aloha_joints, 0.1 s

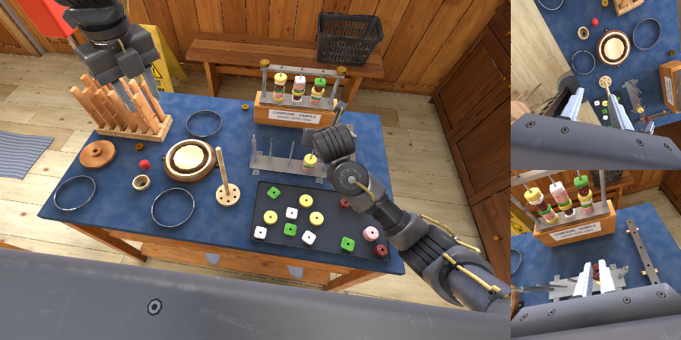R joints 30 16 -51 104 24 -83 -150, 612 -124 191, 71 -2 -71, -3 -100 0, 13. L joints 134 36 -127 118 -66 26 -142, 466 280 421, 0 0 -100, 78 -62 0, 44. Torso joints 874. Base. Head 7 58. Camera 118 9 756, 53 6 -85, 12 -99 0
[2.336, 0.624, -2.218, 2.057, -1.156, 0.461, -2.484, 0.40, 0.520, 0.273, -0.894, 1.814, 0.423, -1.441, -2.620, 0.12, 0.874, 0.000, 0.000, 0.000, 0.122, 1.012]

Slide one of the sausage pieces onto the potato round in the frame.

[2.336, 0.624, -2.218, 2.057, -1.156, 0.461, -2.484, 0.40, 0.515, 0.273, -0.894, 1.807, 0.421, -1.431, -2.618, 0.12, 0.874, 0.000, 0.000, 0.000, 0.121, 1.012]
